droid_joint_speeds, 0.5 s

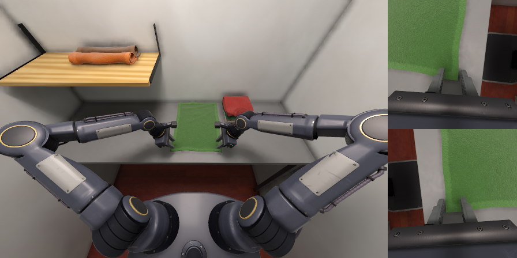R joints 38 34 50 117 -40 42 -53, 414 -133 868, 8 35 -93, 100 -3 8, 32. L joints 45 47 68 117 -58 53 -36, 416 116 869, 9 -35 -93, -100 -2 -8, 32. Torso joints 461. Base. Head 0 52. Camera 48 0 1468, 61 0 -79, 0 -100 0

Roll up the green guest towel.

[0.44, 0.27, 0.23, -0.04, 0.24, -0.02, -0.47, 0.71, 0.32, 0.31, 0.14, -0.04, 0.14, -0.06, -0.37, 0.71, 0.000, 0.000, 0.000, 0.000, 0.00, 0.00]
